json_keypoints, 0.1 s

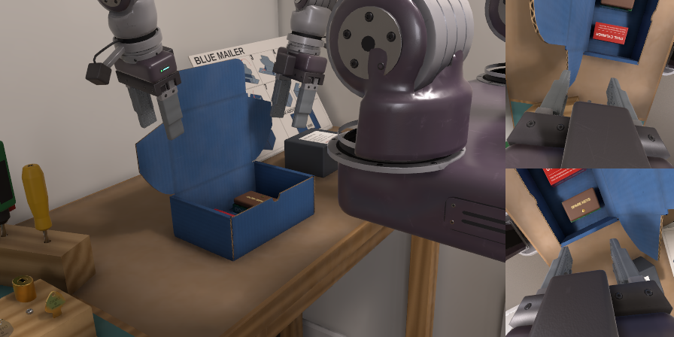R 456 -127 1035, 14 21 -97, 97 -24 9, 60. L 499 142 1078, 13 -26 -96, -99 -1 -13, 58. Base. Camera -181 642 1300, 65 -68 -35, -73 -68 -5
{"right": {"points": [439.1, -151.6, 1151.4, 417.8, -117.1, 1031.6, 494.9, -135.9, 1039.1]}, "left": {"points": [482.8, 173.4, 1193.1, 459.8, 142.2, 1073.0, 537.2, 142.8, 1083.4]}, "base": [0.0, 0.0, 0.000]}

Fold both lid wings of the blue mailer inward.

{"right": {"points": [446.9, -169.5, 1166.3, 423.5, -138.3, 1046.1, 502.4, -141.9, 1056.1]}, "left": {"points": [482.4, 173.5, 1193.3, 459.5, 142.5, 1073.1, 536.9, 143.0, 1083.6]}}
